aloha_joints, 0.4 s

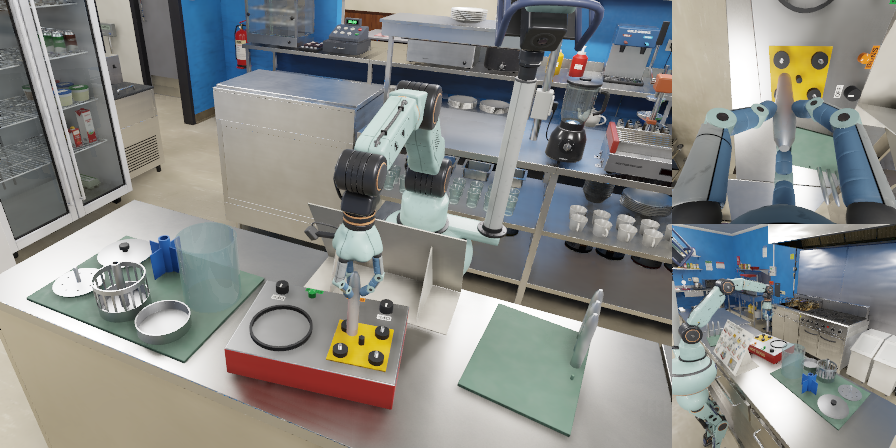R joints 0 32 64 0 79 -161, 593 3 267, 0 1 -100, -94 33 0, 17, tips 0 -17 146, 15 9 146, -14 8 146. Torso joints 318. Base. Camera 1302 254 852, -80 -33 -50, -40 91 3
[-0.002, 0.566, 1.122, 0.008, 1.379, -2.802, 0.12, 0.000, -0.017, 0.146, 0.015, 0.009, 0.146, -0.014, 0.008, 0.146, 0.318, 0.000, 0.000, 0.000]

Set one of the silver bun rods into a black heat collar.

[0.032, 0.601, 1.050, 0.005, 1.419, -2.911, 0.02, 0.000, 0.004, 0.135, -0.010, -0.005, 0.129, 0.012, -0.007, 0.128, 0.318, 0.000, 0.000, 0.000]
